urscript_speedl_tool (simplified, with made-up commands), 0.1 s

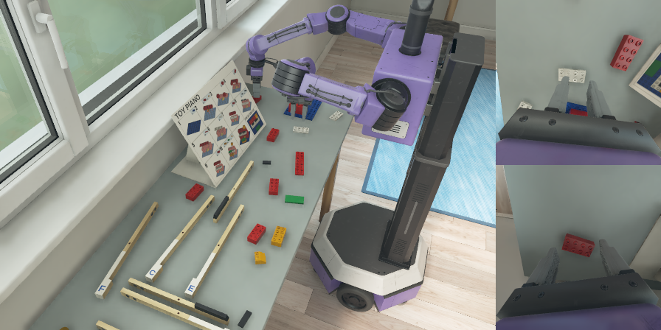R 32 971 1601, 0 100 0, -7 0 -100, 71. L 192 954 1372, 0 100 1, -96 -1 28, 33. Base. Camera 1763, -1 66 75, 100 1 0

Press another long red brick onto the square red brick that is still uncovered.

right: speedl(in_tool([-0.029, 0.000, 0.017, -0.02, 0.09, 1.16]), a=5)
right: rq_move(61)
left: speedl(in_tool([0.284, -0.048, 0.005, 0.00, 0.00, -0.18]), a=5)
left: rq_move(165)
set_base([0.000, 0.000, 0.00])
